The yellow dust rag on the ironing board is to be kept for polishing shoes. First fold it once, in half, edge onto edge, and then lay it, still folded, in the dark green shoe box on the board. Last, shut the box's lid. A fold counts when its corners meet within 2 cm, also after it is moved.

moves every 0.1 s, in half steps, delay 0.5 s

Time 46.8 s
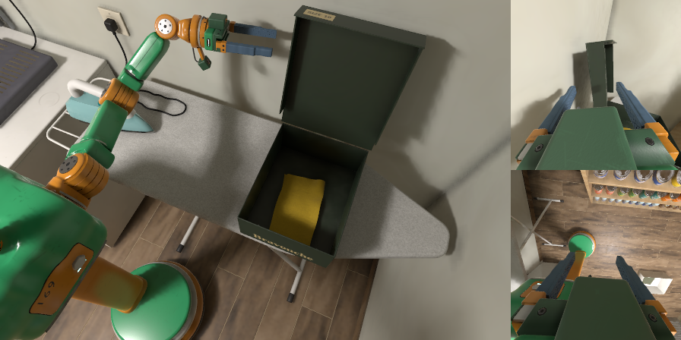C562 R436632218500600500461500408080e391596217 L509624400598507484486476404078e416646382

R496506498e501506501
hold
hold
L523498487
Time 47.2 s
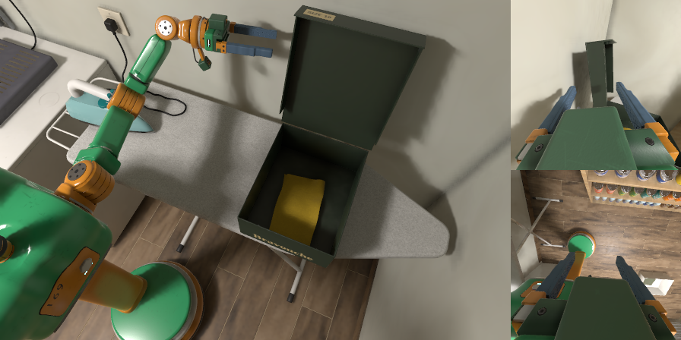C562 R436638218500600500461500408080e391603217 L509624400599506484486476404078e419649382

L551496473
L562496467501500501500
L553494464503502500500
L527478455509504495500
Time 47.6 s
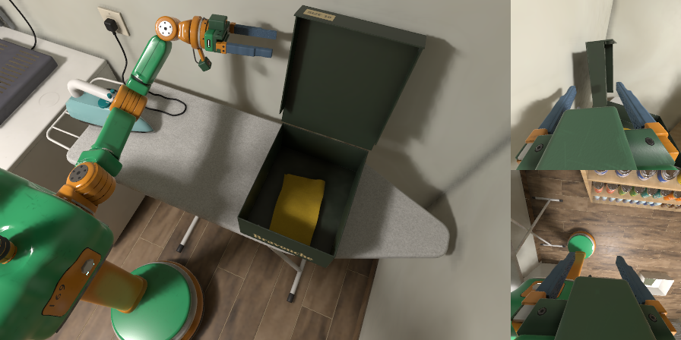C562 R436639218500600500461500408080e391605217 L509624400599506484486476404078e420650381

L499462448516508491500
L481452442522510489500
L476450436523512487500
L473454430525514486500
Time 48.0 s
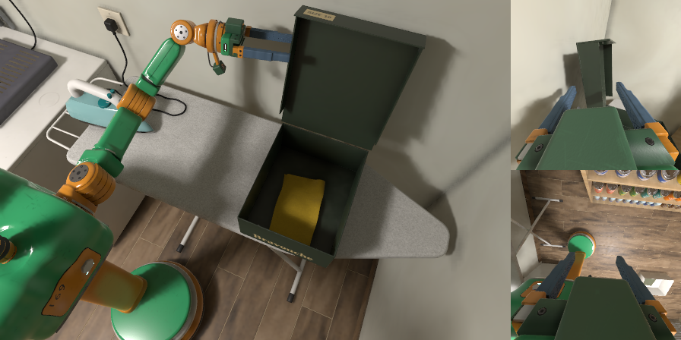C562 R436639218500600500461500408080e391605217 L521623394598506483485477404078e428648379

L473460430525514486500
L473470430525514483500
L473482433524516479500
L473494436524516476500
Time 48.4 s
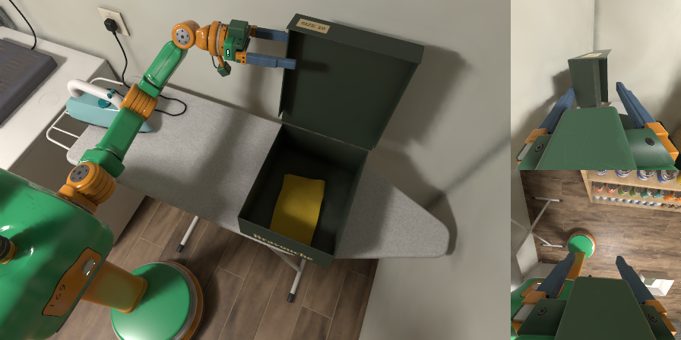C562 R436639218500600500461500408080e391605217 L520616384598503479479490403078e428648379

R497500500 L473502436523518474500
L474510437521520476500
L478518442523520477500
L477524443524520476500
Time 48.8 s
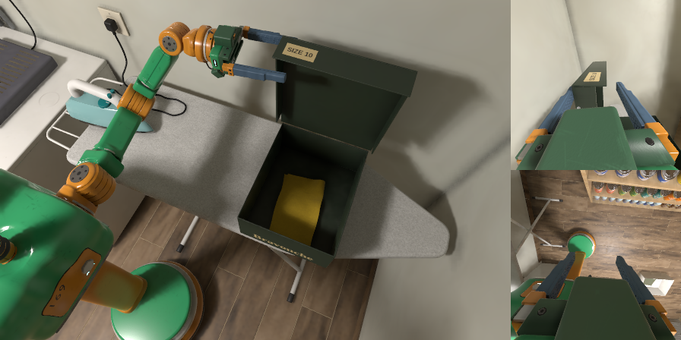C562 R436639218500600500461500408080e391605217 L515608367595495468469514406078e425649380

L475528442524520476500
L471534437523520477500
L470542433524518479500
L469552431527518479500
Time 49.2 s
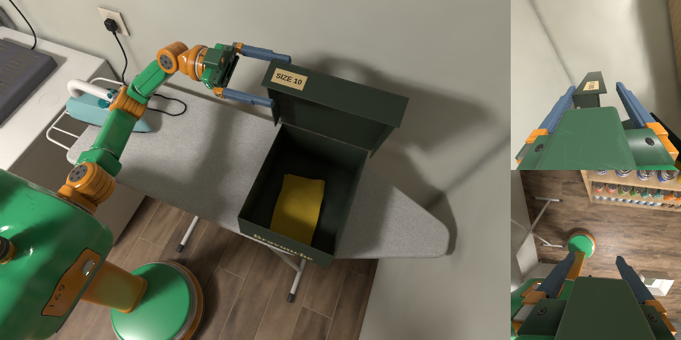C562 R436639218500600500461500408080e391605218 L510610355589487456462533413078e420651381

L469562431530516479500
L470568436529514482500
L471574440532512485500
L475580445535508488500
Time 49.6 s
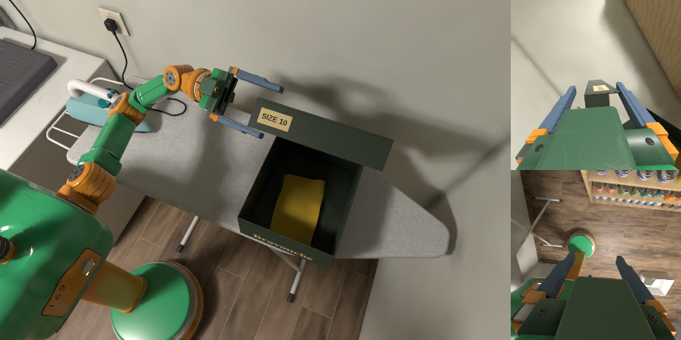C562 R436639218500600500461500408080e391605218 L505618340578480440459556428078e417659381

L478584450536506489500
L481582458533504492500
L485578465532504493500
L487568474527502495500
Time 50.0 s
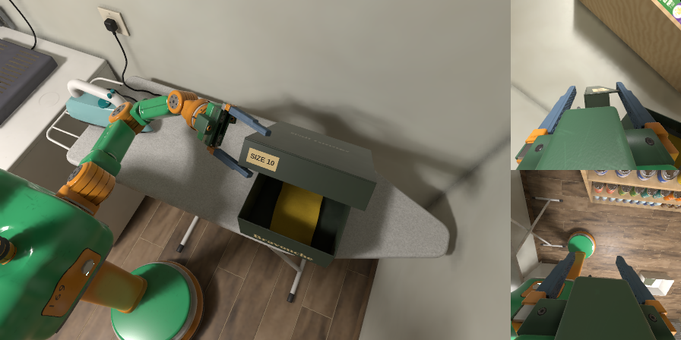C562 R436639218500600500461500408080e391605218 L499630328569483430461573444078e415665380

L488558481523502496500
L492550485521502497500
L492544488519502497500
L493526493
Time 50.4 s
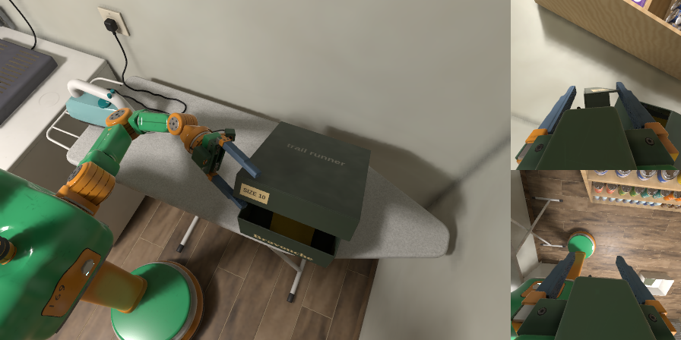C562 R436639218500600500461500408080e391605218 L495649317566496425467588467078e411669379

L497508497503500500500
hold
hold
L496500498
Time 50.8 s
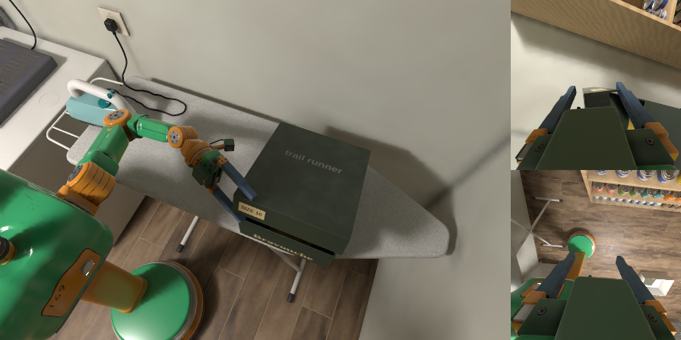C562 R436639218500600500461500408080e391605218 L494659314565505424470593480078e409669379

L496502496503500500500
L496506493
L495508491501500499500
L496508493503500497500
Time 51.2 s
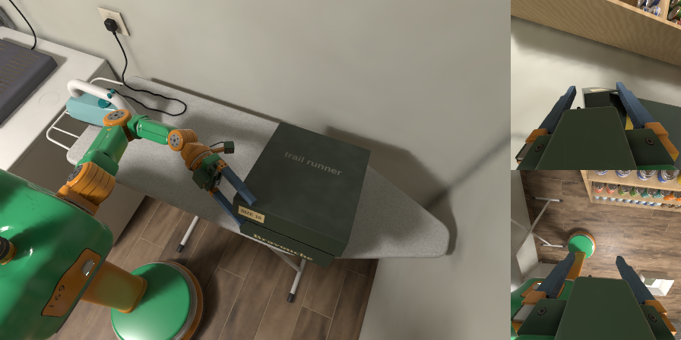C562 R436639218500600500461500408080e391605218 L493662313565506424470594482078e409669379

L495510494504500499500
L496510496504500499500
L496510496504500499500
L497512497506500498500
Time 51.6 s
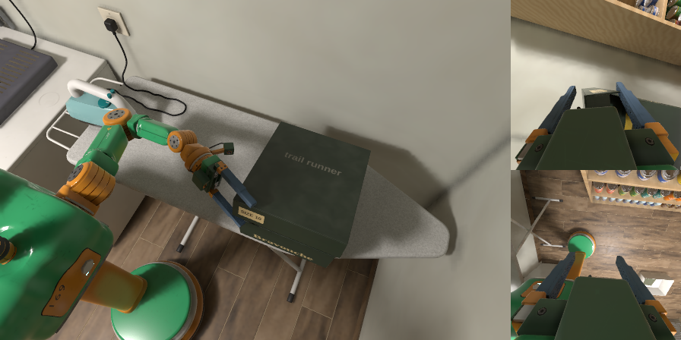C562 R436639218500600500461500408080e391605218 L493663312565507424470594484078e409669379

L497512497
L496510498504500499500
L496510498504500499500
L497512500504500499500
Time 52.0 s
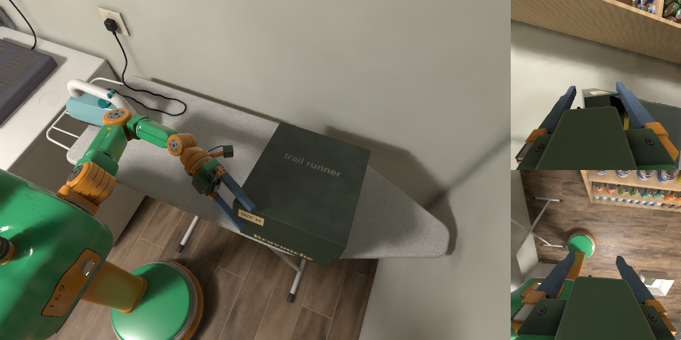C562 R436639218500600500461500408080e391605218 L493665311565509425471595487078e409669379

L499512499504500499500
L497512497504500499500
L496508498503500497500
hold
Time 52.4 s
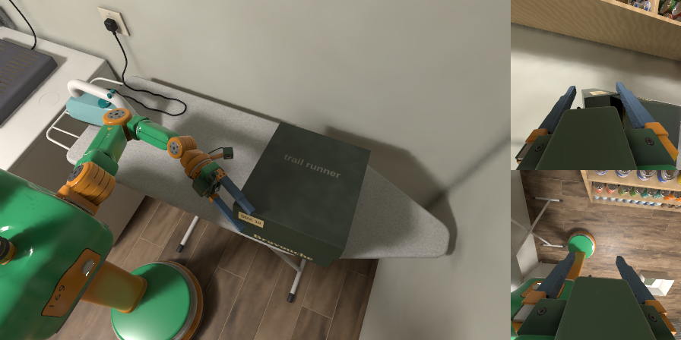C562 R436639218500600500461500408080e391605218 L492668311565511425473596490078e409669379

hold
hold
hold
hold
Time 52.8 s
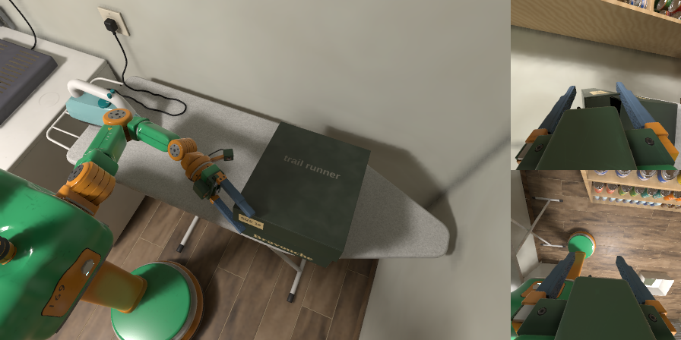C562 R436639218500600500461500408080e391605218 L492670310565512425474596492078e408669379

hold
hold
L496512498506500498500
L496524498510500496500
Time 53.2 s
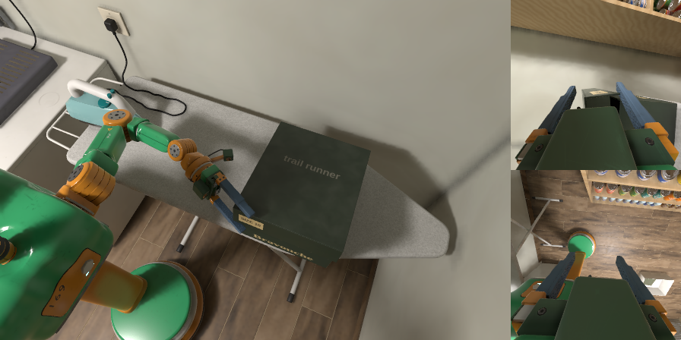C562 R436639218500600500461500408080e391605218 L492670310565512425474596492078e408669379

L497528500510500496500
L499528501510500496500
L499524501509500498500
L497522500507500496500
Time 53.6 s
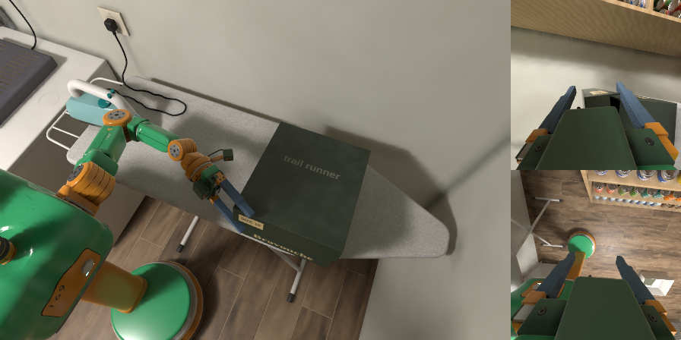C562 R436639218500600500461500408080e391605218 L492671310565512425475597494078e408669379

L497522500507500496500
L497520500507500496500
L497516500506502498500
L499512499504502499500
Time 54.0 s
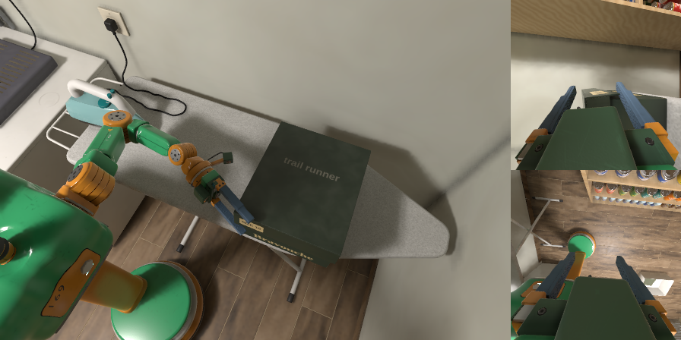C562 R436639218500600500461500408080e391605218 L492677310566516426477597500078e408670378

L499510499504500499500
L497510500504500499500
L497510500504500499500
L496510498e499508496
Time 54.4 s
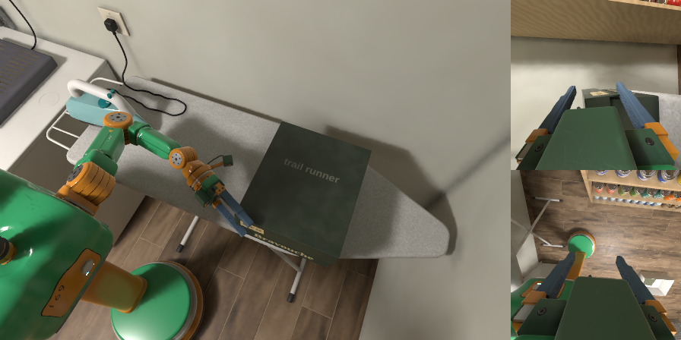C562 R436639218500600500461500408080e391605218 L492681310566518427480598505078e407671378

L496510498504500499500
L497510500
L499506499501500499500
L499502499501500499500
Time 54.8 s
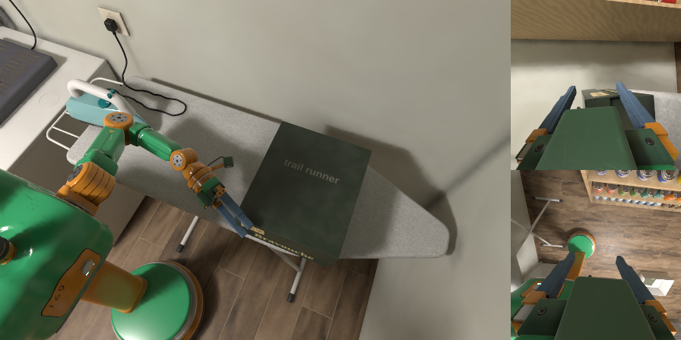C562 R436639218500600500461500408080e391605218 L492684310566519428481598508078e408671378

hold
hold
L481496493
L464492489
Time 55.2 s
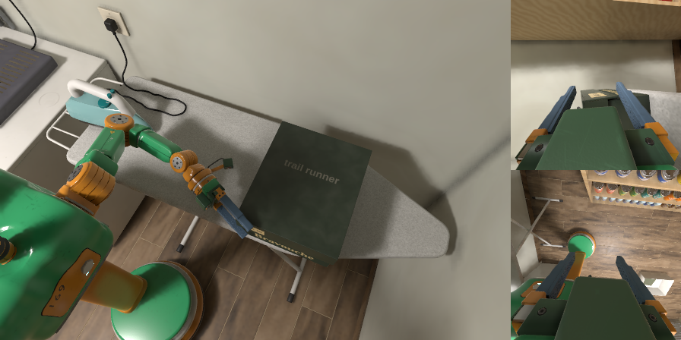C562 R436639218500600500461500408080e391605218 L492686310566520428481598510078e407672377

L454476506
L450460528e435492490
L447450539e429484486
L449450539e434472486
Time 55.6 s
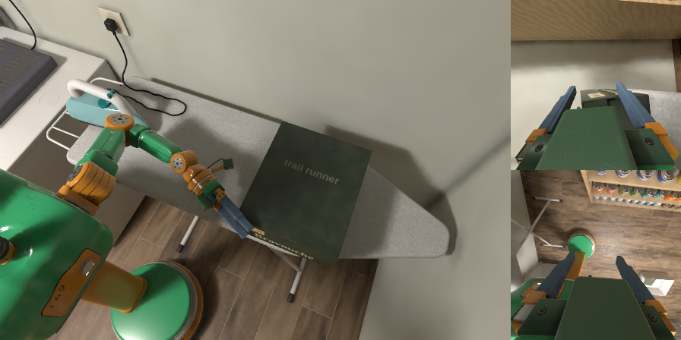C562 R436639218500600500461500408080e391605218 L491686309566520428482598511078e407671378

L469468525e461478492
L490488506e490494498
Le500502500
hold
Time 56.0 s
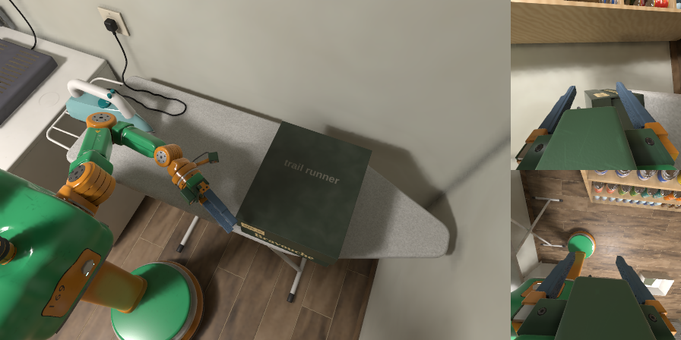C562 R436639218500600500461500408080e391605218 L481679314567521429481598511078e393668376

hold
hold
hold
hold
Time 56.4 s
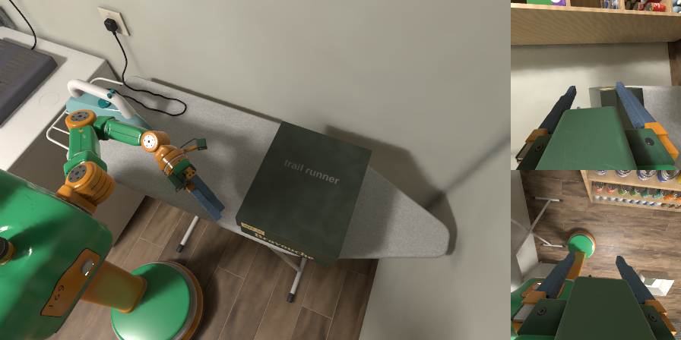C562 R436639218500600500461500408080e392605218 L477675318567521428481598511078e388665375

hold
hold
hold
hold
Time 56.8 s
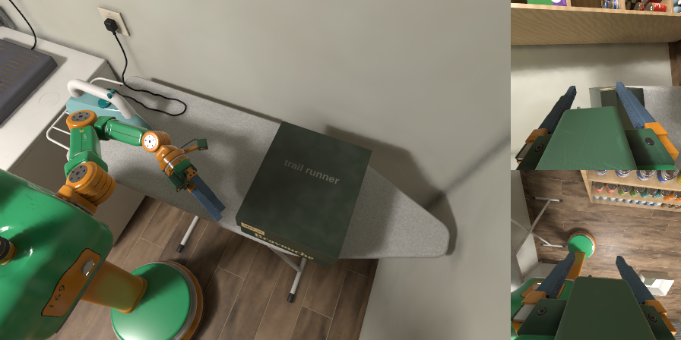C562 R436639218500600500461500408080e392605218 L477675318567521428481598511078e388665375

hold
hold
hold
hold
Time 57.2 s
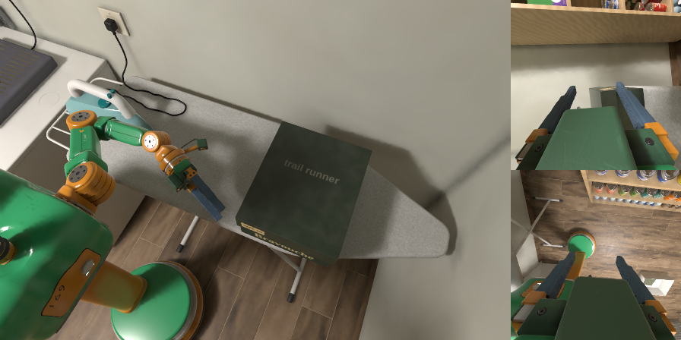C562 R436639218500600500461500408080e392605218 L477675318567521428481598511078e388665375

hold
hold
hold
hold
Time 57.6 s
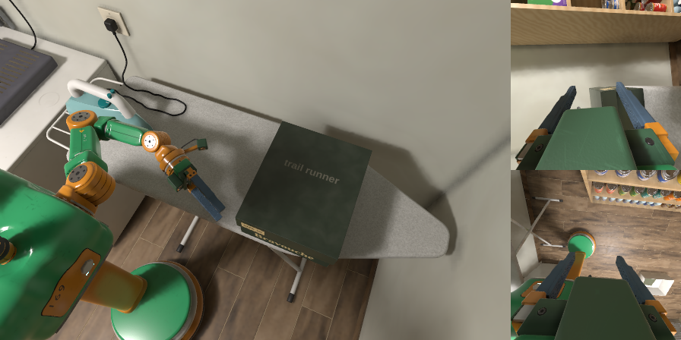C562 R436639218500600500461500408080e392605218 L477675318567521428481598511078e388665375

hold
hold
hold
hold
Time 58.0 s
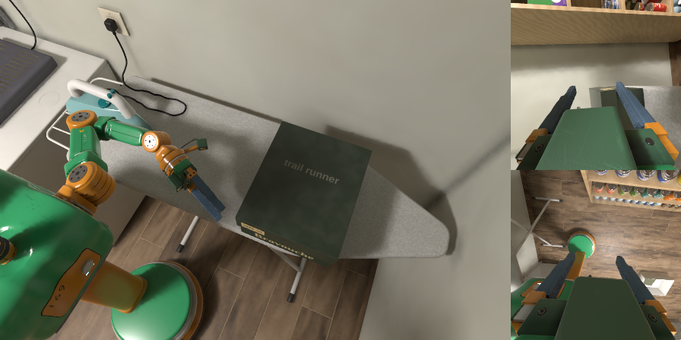C562 R436639218500600500461500408080e392605218 L477675318567521428481598511078e388665375

done
